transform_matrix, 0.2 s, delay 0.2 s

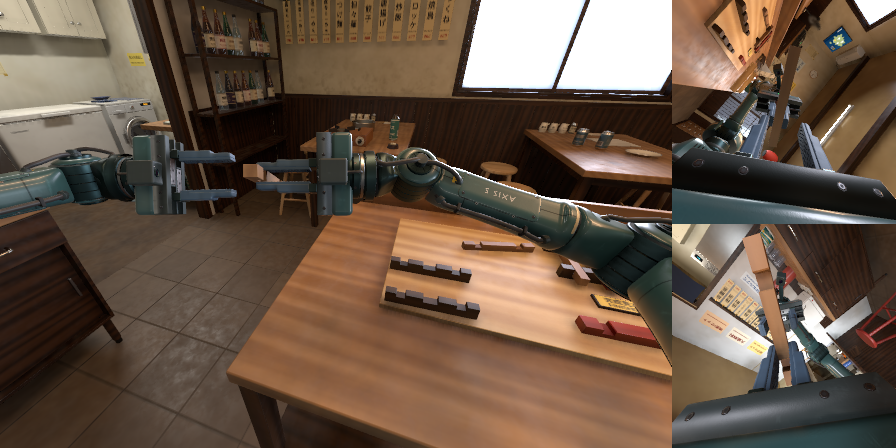R 481 -2 281, 22 98 -1, -49 10 -87, 15. L 515 57 276, -20 -98 2, 49 -8 87, 42. Base. Head -13 31. Camera 117 -20 414, 84 -19 -52, -22 -97 0
right matrix: 0.846 -0.488 0.216 0.481 -0.189 0.103 0.976 -0.002 -0.499 -0.867 -0.005 0.281; gripper: 0.015
left matrix: 0.850 0.487 -0.200 0.515 -0.184 -0.082 -0.980 0.057 -0.494 0.869 0.020 0.276; gripper: 0.042
base: 0.000 0.000 0.000
head: -0.226 0.541

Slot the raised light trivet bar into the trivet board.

right matrix: 0.846 -0.488 0.215 0.481 -0.189 0.103 0.977 -0.002 -0.499 -0.867 -0.005 0.281; gripper: 0.000
left matrix: 0.851 0.486 -0.200 0.514 -0.182 -0.085 -0.980 0.049 -0.493 0.870 0.016 0.274
head: -0.224 0.541
